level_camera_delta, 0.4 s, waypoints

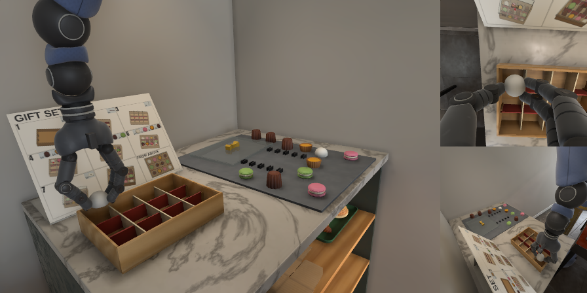R -291 276 548, 1 100 0, 70 -1 71, 29, tips 0 -26 176, 15 29 178, -15 22 177. Base. Camera 1225, -2 30 95, 100 6 0

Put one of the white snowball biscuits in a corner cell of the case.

R499501500500499501485t500512496i500486496m500495499 B500500500
